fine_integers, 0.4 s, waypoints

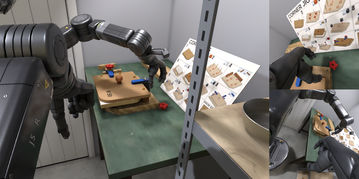R 242 -182 224, 0 0 -100, 34 94 0, 35, tips 15 12 124, 15 81 125, 6 43 75, -10 40 67, -21 39 59. L 601 140 123, 0 -1 -100, -85 -52 0, 62, tips 15 -8 124, 24 -85 126, 6 -85 125, -10 -40 66, -21 -39 60. Base. Camera 271 -555 492, 28 84 -47, 95 -31 1
24235,-18169,22375,5382,30935,8,3490,1464,1246,12428,1497,8123,12527,590,4348,7453,-979,4023,6658,-2136,3856,5939,60053,14023,12299,27362,-15328,66,6211,1536,-796,12447,2371,-8473,12568,611,-8542,12510,-956,-4031,6563,-2144,-3921,5982,0,0,0

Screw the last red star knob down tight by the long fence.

24238,-18202,22354,5383,30942,23,3466,1477,1242,12425,1501,8124,12525,588,4349,7463,-984,4064,6639,-2080,3786,5945,61960,10796,10187,29308,-11124,32,6231,1544,-764,12453,2365,-8551,12565,611,-8547,12506,-956,-4031,6575,-2163,-3892,5902,-8,-2,-2
